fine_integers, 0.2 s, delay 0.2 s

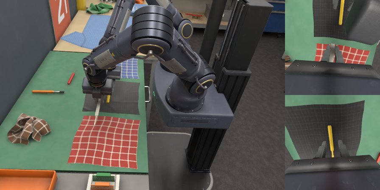R 396 8 795, 5 1 -100, 100 0 5, 35. L 417 144 833, 2 -26 -97, -100 0 -2, 13. Base. Camera 294 875 1443, -6 -79 -61, -100 2 7
39617,822,79521,22028,21994,561,3508,41718,14447,83322,20847,-20969,2954,1307,0,0,0

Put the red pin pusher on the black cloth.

44718,-3805,82361,22198,21891,312,3508,40768,10330,83183,20846,-20969,2963,18,8,23,3
